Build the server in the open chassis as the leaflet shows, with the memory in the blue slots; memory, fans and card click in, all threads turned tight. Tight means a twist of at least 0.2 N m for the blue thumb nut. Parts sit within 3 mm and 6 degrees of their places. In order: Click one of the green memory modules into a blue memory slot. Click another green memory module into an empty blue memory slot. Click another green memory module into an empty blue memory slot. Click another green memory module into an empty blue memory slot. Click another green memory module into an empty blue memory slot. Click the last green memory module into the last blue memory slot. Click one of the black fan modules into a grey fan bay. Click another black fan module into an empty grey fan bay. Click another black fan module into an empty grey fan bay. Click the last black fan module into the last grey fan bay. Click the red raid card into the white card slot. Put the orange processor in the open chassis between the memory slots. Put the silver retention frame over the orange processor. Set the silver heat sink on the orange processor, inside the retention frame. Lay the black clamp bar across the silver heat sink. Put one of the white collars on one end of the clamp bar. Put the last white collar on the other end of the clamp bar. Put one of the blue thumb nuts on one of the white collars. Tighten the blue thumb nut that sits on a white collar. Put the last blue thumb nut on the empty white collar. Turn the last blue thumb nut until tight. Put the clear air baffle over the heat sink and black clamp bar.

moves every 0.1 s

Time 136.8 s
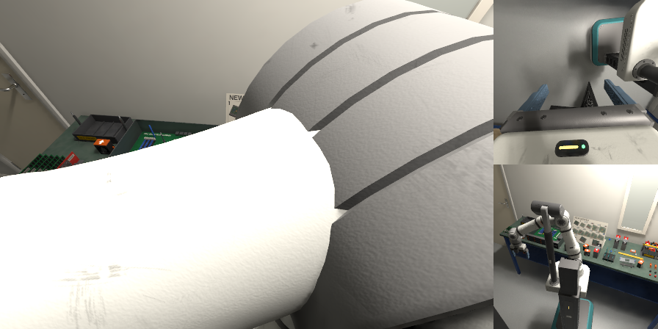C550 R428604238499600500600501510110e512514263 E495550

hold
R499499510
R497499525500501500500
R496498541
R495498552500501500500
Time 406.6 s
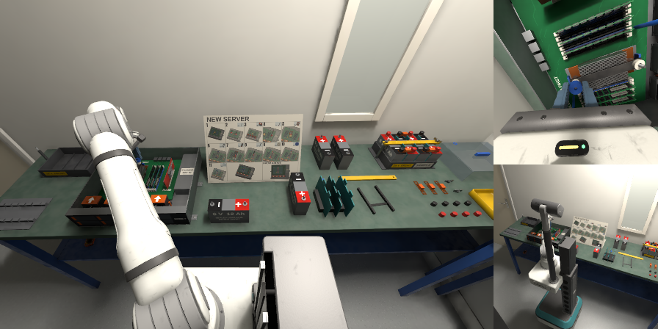C545 R375664419499600500468500405025e419570346 E410546

R501503501500558500500
R501503501500538499500
R501503501500516499500
hold
hold
R501503501500500500510
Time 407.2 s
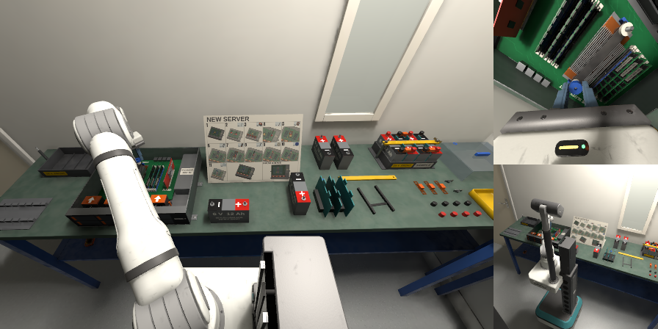C545 R375664419499600500431500428025e419570346 E410546

R501503501500500500507
hold
hold
R500498499500496500500
R500499500500476500500
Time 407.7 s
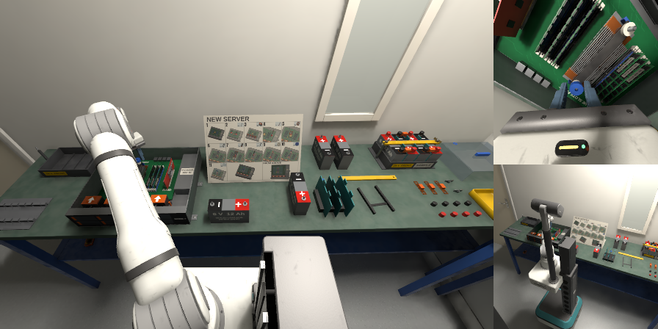C545 R375665419499600500432500427032e419570346 E410546

R500500500500453500500
R500500500500440500500
R500500500500437500500
R500500500500437500500
R500500500500437501500
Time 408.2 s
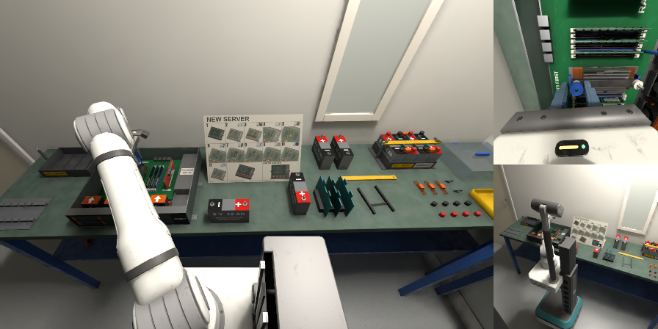C545 R375665419500600500521500402032e419570346 E410546

R500499500500437501500
R500499500500436500500
R500500500500436500500
R500500500500437500500
R501500500500437500500
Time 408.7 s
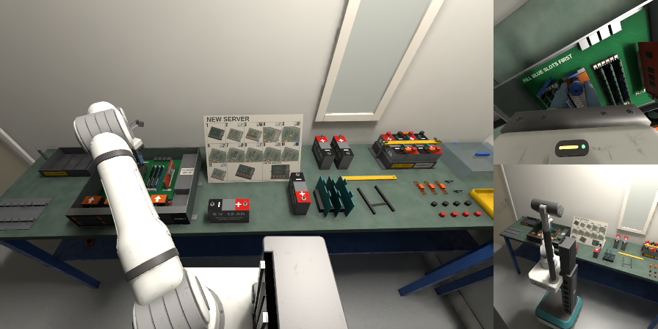C545 R375665419500600500597500476032e419570346 E410546

R500500500500437500500
R500500499500437500500
R500500500500437500500
R500499500500436500500
R500500500500436500500
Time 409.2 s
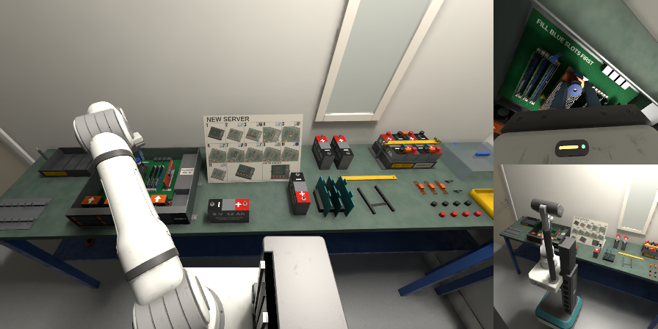C545 R375665419500600500565500576032e418570346 E410546

R500500500500437500500
R500500500500437500500
R500500500500437501500
R500500500500437500500
R501500500500437500500
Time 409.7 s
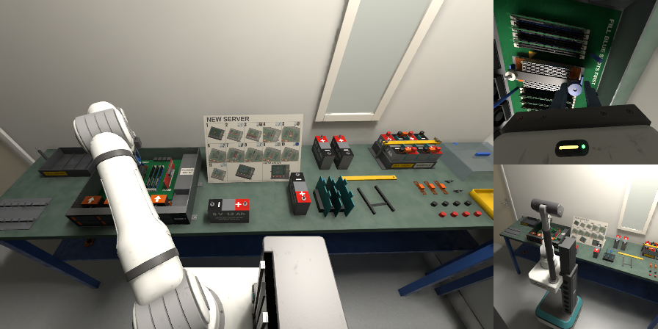C545 R375665419500600500462500592032e419570346 E410546

R500499500500436500500
R500500500500436500500
R500500500500437500500
R500500500500437500500
R500500500500441501489
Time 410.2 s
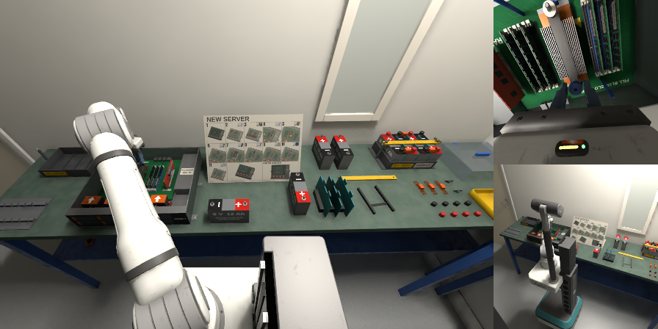C545 R375665419500600500400500507032e419570346 E410546

R500500500500461501500
R501500500500484500500
R500499500
hold
hold
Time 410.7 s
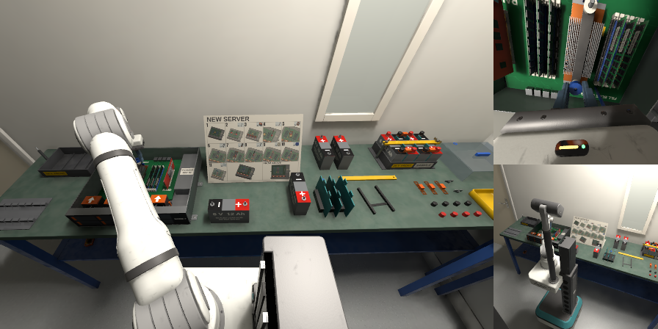C545 R375665419500600500404500472024e419570346 E410546

R501499500500504500496
R501499500500525500500
R501499500500547500500
R501499500500560500500
R500499500500563500500
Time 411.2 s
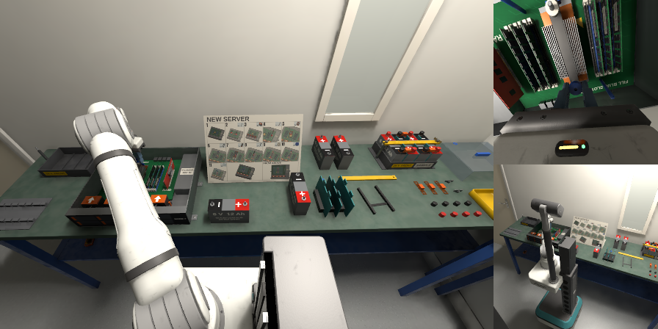C545 R375665419500600500403500526023e419570346 E410546

R500499500500564500500
R500499500500563500500
R500499500500563500500
R499499500500563500500
R499499501500564500500
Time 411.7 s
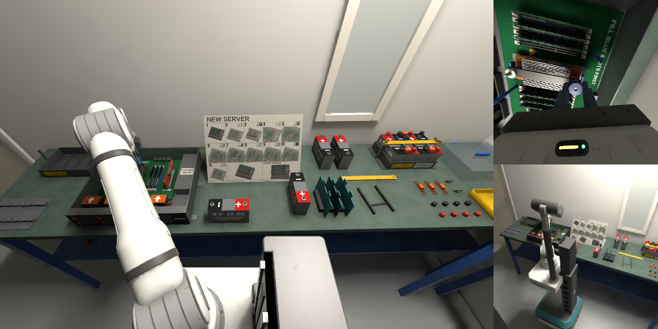C545 R375665419500600500480500598023e419570346 E410546

R499499501500564500500
R499499501500563500500
R499499501500563500500
R499499502500563500500
R499499502500564500500
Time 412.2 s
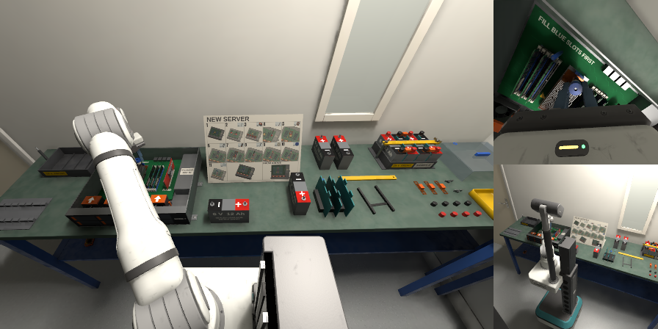C545 R375665419500600500578500562023e419570346 E410546

R500499502500564500500
R500499502500563500500
R500499503500563500500
R500499503500563500500
R501499503500564500500
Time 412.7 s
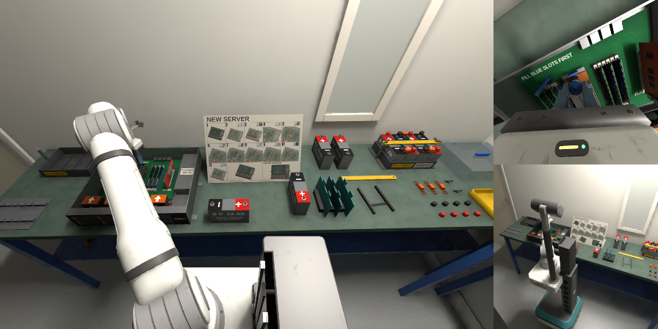C545 R375665419499600500591500458023e419570346 E410546

R501499502501564499500
R501499502500564499500
R501499502500563499500
R502499502500563500500
R502499502500563499500
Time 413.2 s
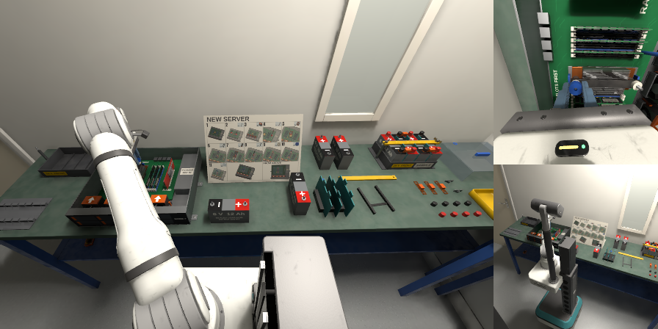C545 R375665419499600500502500400023e419570346 E410546

R502499501500564499500
R502499501500560499500
R502499501500539500500
hold
hold
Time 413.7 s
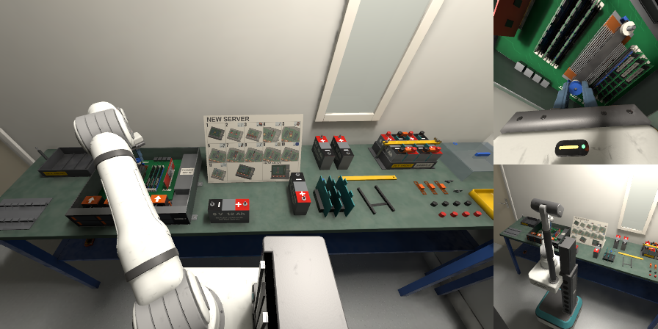C545 R375665419499600500431499428023e419570346 E410546

R501499500500500500500
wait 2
R501499500500500500510
R501499500500500500509
hold
R501499500
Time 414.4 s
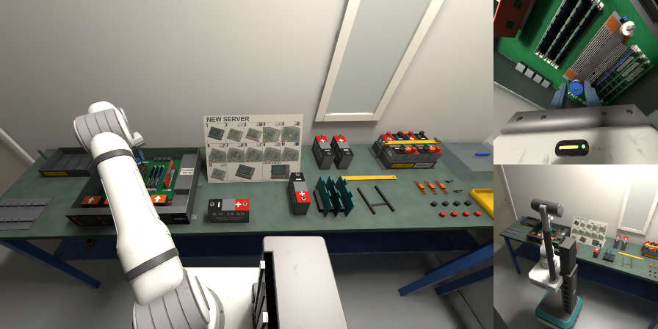C545 R375665419499600500430499428032e419570346 E410546

R500500500500495500500
R500500500500475500500
R500500500500453500500
R500500500500440500500
R500500500500437500500
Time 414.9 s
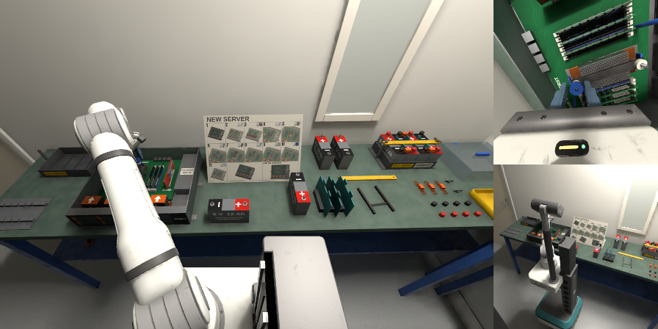C545 R375665419500600500488500401032e419570346 E410546

R500500500500436500500
R500499500500437500500
R500499500500437501500
R500499500500437501500
R501500500500436500500
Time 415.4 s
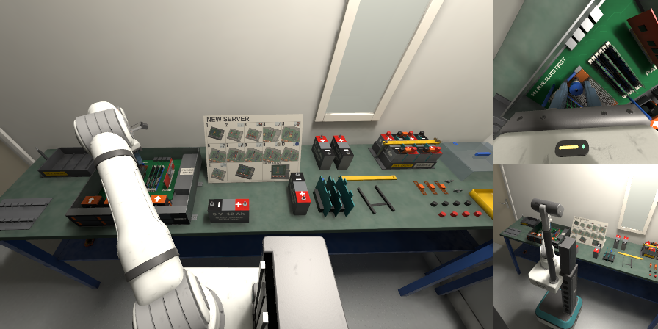C545 R375665419499600500584500445032e419570346 E410546

R500500500500436500500
R500500499500437500500
R500500500500437500500
R500500500500437500500
R500500500500437500500
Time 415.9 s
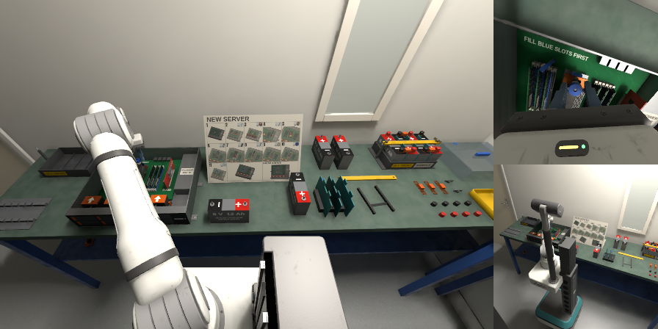C545 R375665419500600500586500550032e419570346 E410546

R500500500500437501500
R500499500500436501500
R500500500500436500500
R500500500500437500500
R500500500500437500500
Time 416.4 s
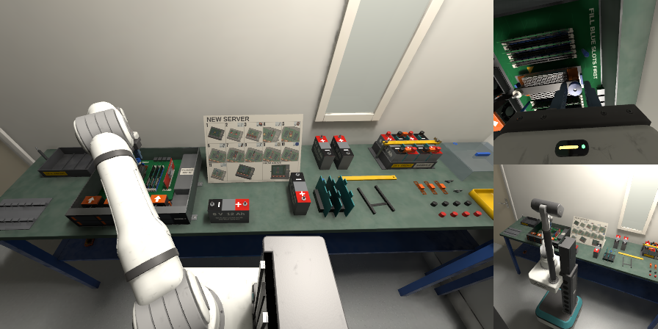C545 R375665419500600500494500600032e419570346 E410546

R501499500500437500500
R501500500501437500500
R500500500500437501500
R500500500500436500500
R500500500500436500500
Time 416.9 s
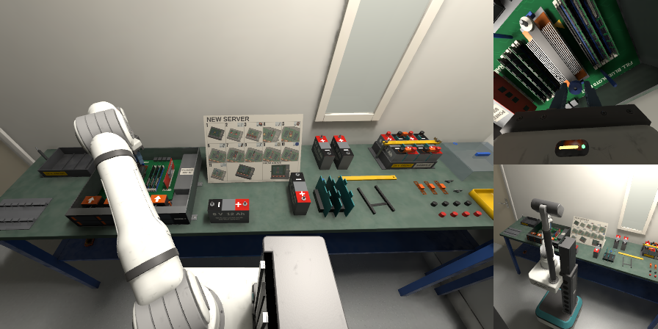C545 R375665419500600500408500539032e419570346 E410546

R500500499500437500500
R500499500500441501488
R500499500500461501500
hold
hold
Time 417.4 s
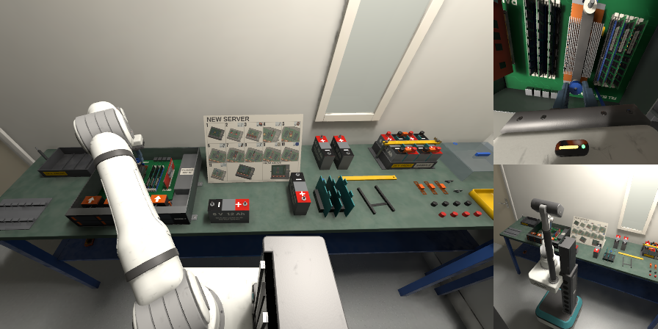C545 R375665419499600500404499472025e419570346 E410546

R501500500500504500500
R501500500500524500500
R501500500500547499500
R501500500500561499500
R500500500500563499500
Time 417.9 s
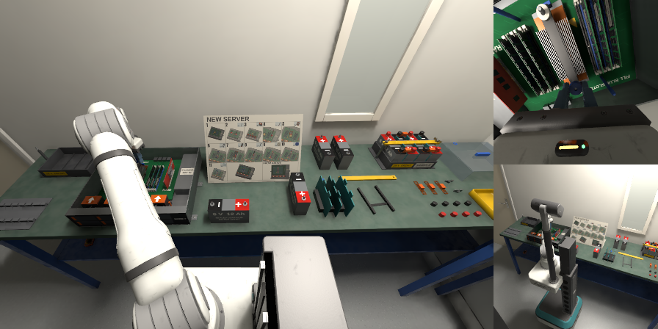C545 R375665419499600500407499536024e419570346 E410546

R500500500500563499500
R500500500500563500500
R500500501500564500500
R500499501500564500500
R500499501500563500500
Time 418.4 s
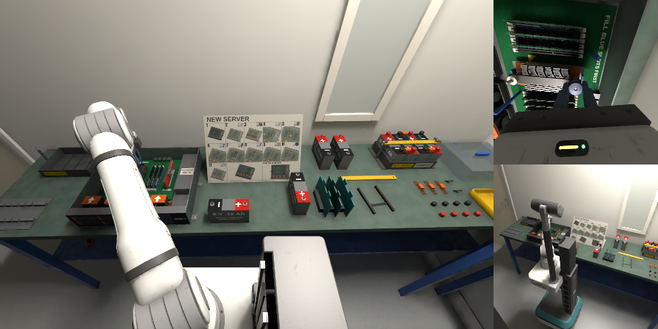C545 R375665419500600500491500600024e419570346 E410546

R500499501500563500500
R500499501500563500500
R500499501500564500500
R500499502500564500500
R500499502500564500500
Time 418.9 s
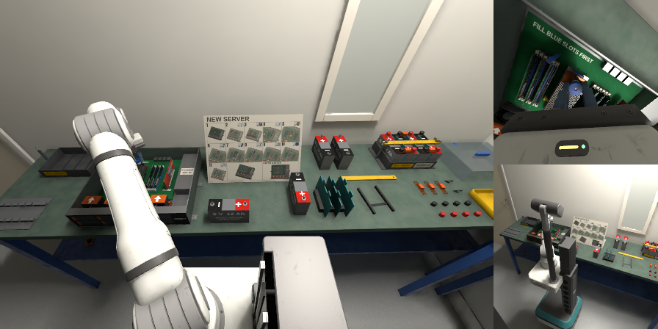C545 R375665419500600500585500553024e419570346 E410546

R500499502500563500500
R500499502500563500500
R500499502500563500500
R500499502500564500500
R501499502500564500500
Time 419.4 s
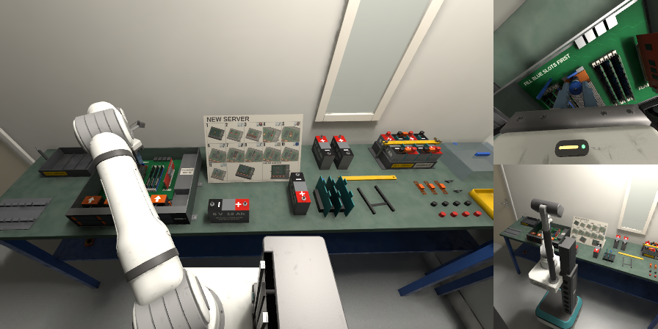C545 R375665419500600500585500447024e419570346 E410546

R501499502500564500500
R501499502500563499500
R501499502500563499500
R501499502500563499500
R501499501500564500500
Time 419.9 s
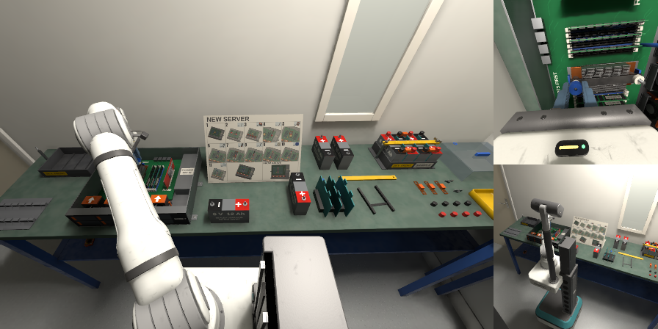C545 R375665419500600500491500400024e419570346 E410546

R501499501500564500500
R501499501500559500500
R501499501500539500500
hold
hold
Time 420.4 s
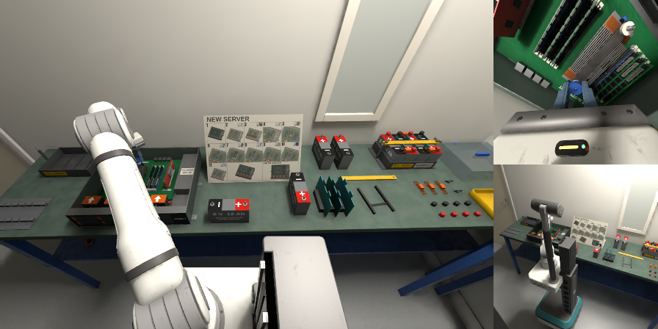C545 R375665419499600500431499428024e419570346 E410546

hold
R501499501500500500510
R501499501500500500509
hold
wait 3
R500500499500486500500
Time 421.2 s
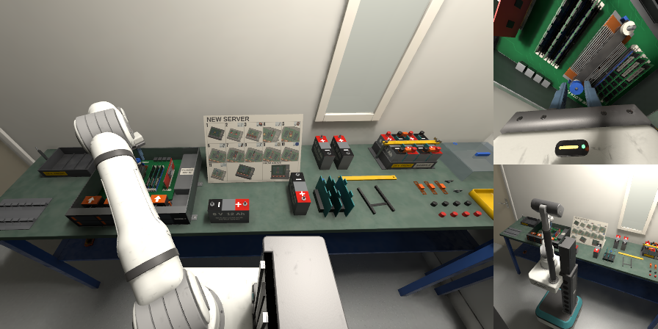C545 R375665419499600500430499428033e419570346 E410546

R500500499500463500500
R500499500500445500500
R500499500500438500500
R500500500500437500500
R500500500500436500500
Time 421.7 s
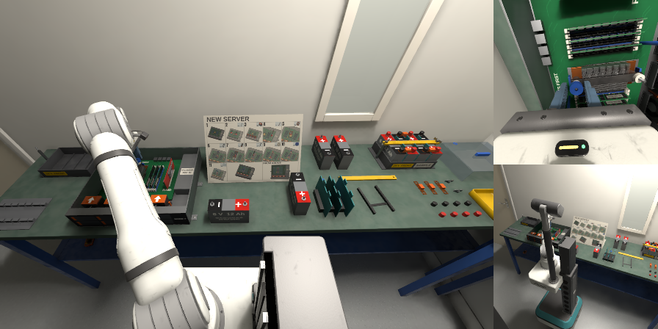C545 R375665419500600500510500401033e419570346 E410546

R500500500500436500500
R500500500500437501500
R500500500500437501500
R501499500500437500500
R500500500500437500500
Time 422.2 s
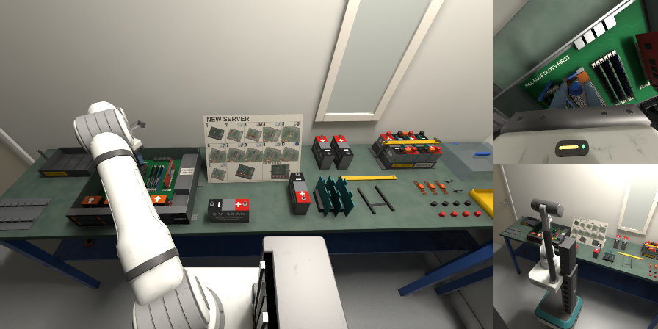C545 R375665419500600500594500465033e419570346 E410546

R500500500500437500500
R500500500500436500500
R500499500500436500500
R500499499500437500500
R500500500500437500500
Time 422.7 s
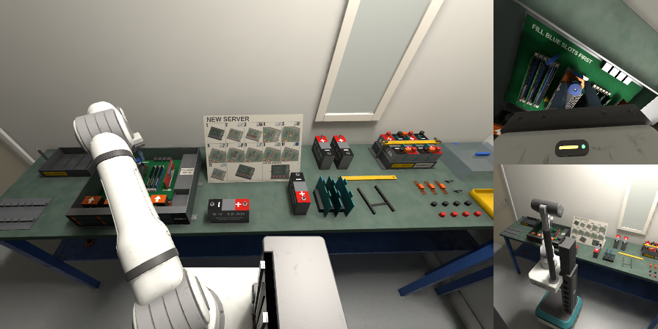C545 R375665419500600500573500568033e419570346 E410546

R500500500500437501500
R500500500500437501500
R501500500500437500500
R501500500500436500500
R500500500500436500500
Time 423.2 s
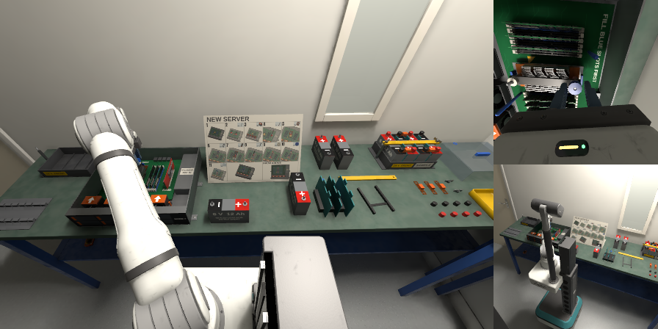C545 R375665419500600500472500596033e419570346 E410546

R500500500500437500500
R500499500501437500500
R500500500500437501500
R500499500500437501500
R500500500500437500500
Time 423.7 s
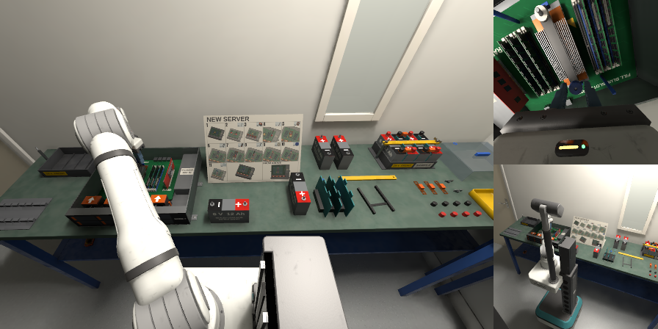C545 R375665419499600500402499518033e419570346 E410546

R500500500501450500468
R500500500500473500500
hold
hold
hold
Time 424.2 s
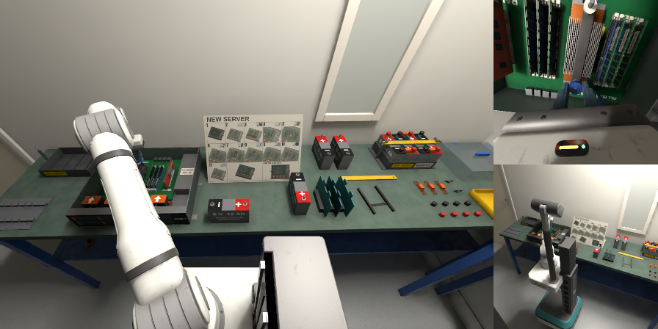C545 R375665419500600500404500472025e419570346 E410546

hold
R501500500500513500500
R501500500500537500500
R501500500500555500500
R501500500500562500500
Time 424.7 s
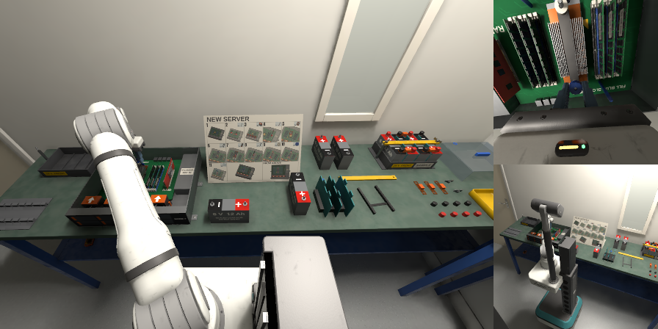C545 R375665419499600500401499515024e419570346 E410546

R500500500500563499500
R500500500500564499500
R500500500500564500500
R499500500500563500500
R499500501500563500500
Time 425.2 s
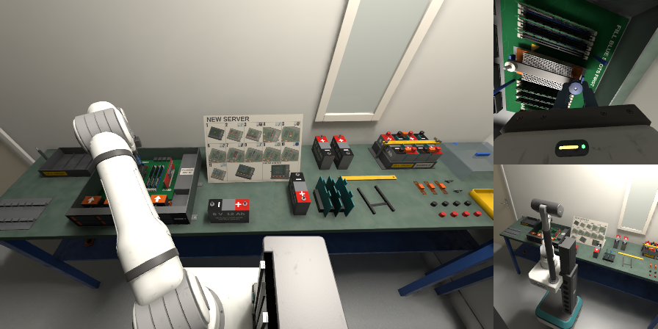C545 R375665419500600500469499595024e419570346 E410546

R499500501500563500500
R499500501500564500500
R499500501500564500500
R499500502500563500500
R499500502500563500500
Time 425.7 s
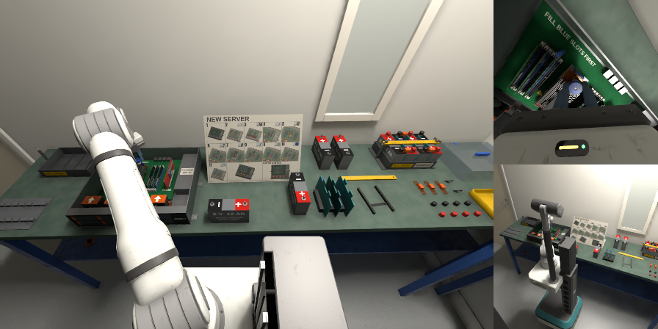C545 R375665419500600500571500570024e419570346 E410546

R499500502500564500500
R500499502500564500500
R500499502500563500500
R500499503500563500500
R501499503500563500500
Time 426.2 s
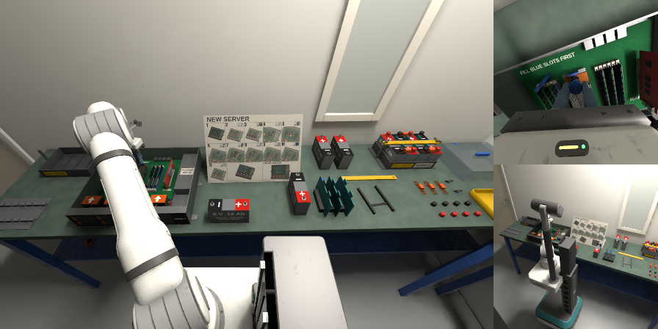C545 R375665419500600500595500468024e419570346 E410546

R501499503501564500500
R501499502501564499500
R501499502500563499500
R502499502500563499500
R502499502500564499500
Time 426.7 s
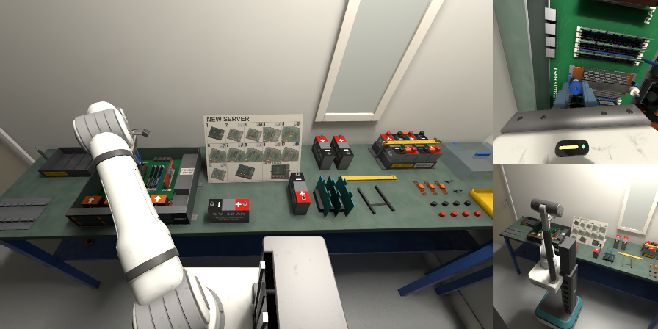C545 R375665419499600500514500401024e419570346 E410546

R502499501500564499500
R502499501500563499500
R502499501500550500500
R502499501500527500500
hold
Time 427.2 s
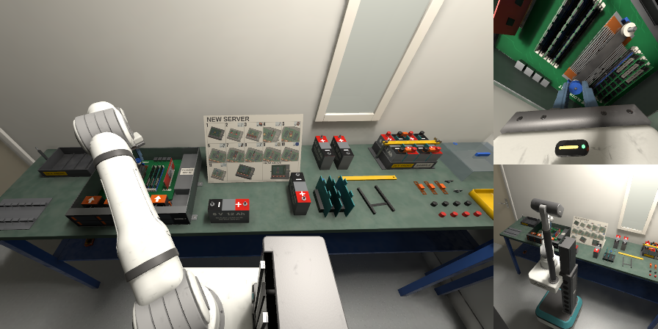C545 R375665419499600500431500428024e419570346 E410546

hold
hold
R501499500500499500510
R501499500500499500508
hold
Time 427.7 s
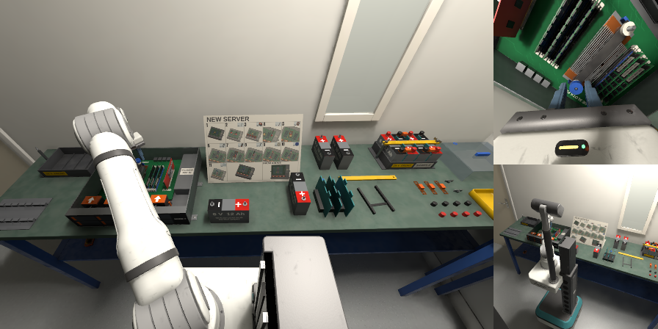C545 R375665419499600501431500428034e419570345 E410546

hold
R500500500500488500500
R500500500500466500500
R500500500500449500500
R500500500500443500500
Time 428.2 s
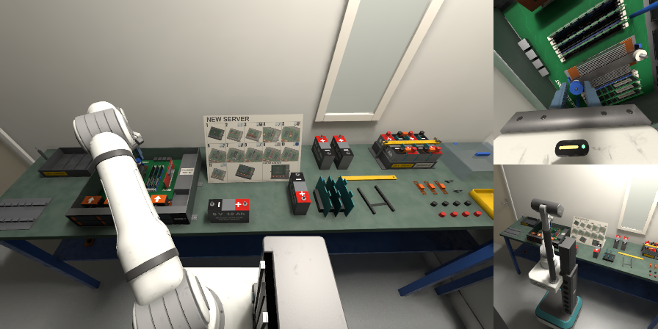C545 R375665419499600500474500404032e419570346 E410546

R500500500500442500500
R500499500500442500500
R500499500500442500500
R500500500500442500500
R501500500500442500500
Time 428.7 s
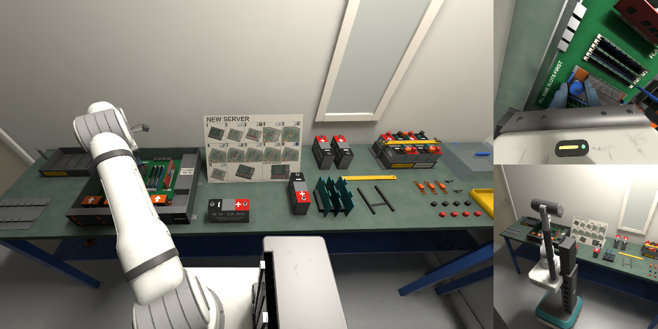C545 R375665419500600500568500427032e419570346 E410546

R501500500500442500500
R500499500500442500500
R500500500500442500500
R500500500500442500500
R500500500500442500500
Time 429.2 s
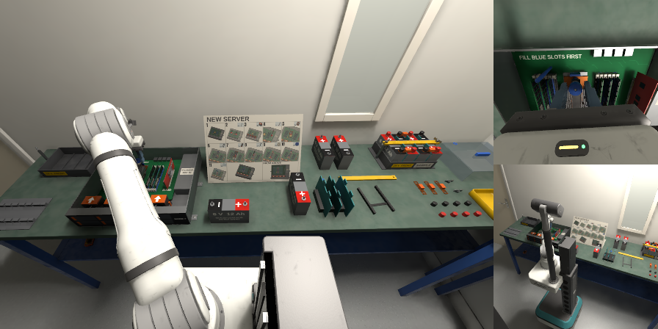C545 R375665419500600500598500519032e419570346 E410546

R500499500500442500500
R500500500500441500500
R500500500500441500500
R500500500500442500500
R500500500500454500468
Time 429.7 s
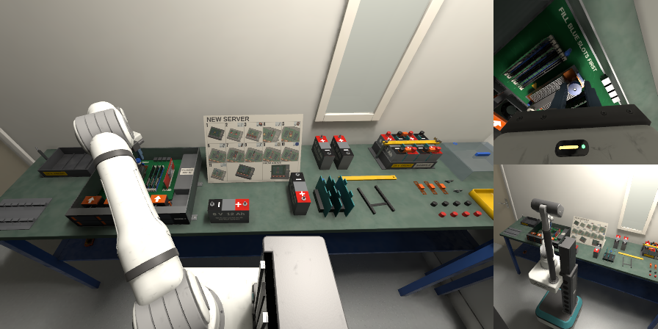C545 R375665419500600500536500593032e419570346 E410546

R500500499500476500500
R500500500500493500500
R500499500
hold
hold
R501499501500512500500
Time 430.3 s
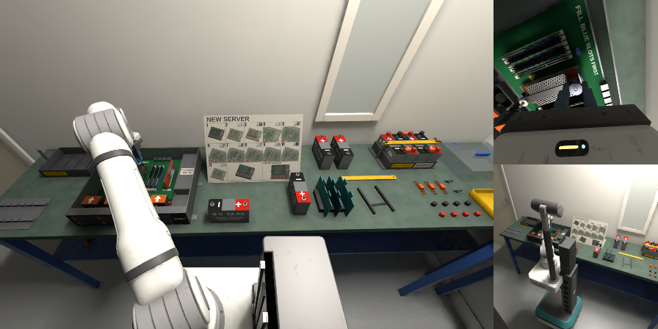C545 R375665419500600500524500597023e419570346 E410546

R501499501500532500500
R501499501500549500500
R501499501500556500500
R501499501500557500500
R501499501500556500500
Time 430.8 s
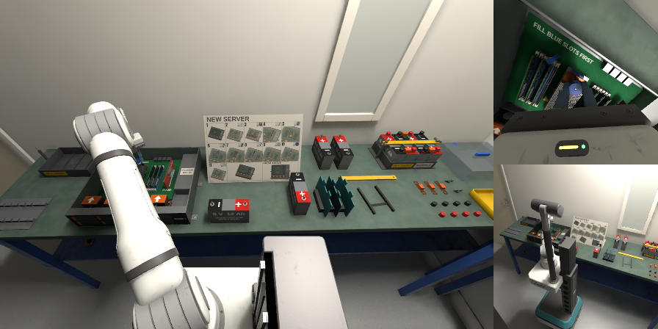C545 R375665419500600500584500554023e419570346 E410546

R501499501500556500500
R501499501500556500500
R501499501500557500500
R500499501500557499500
R500499501500557500500
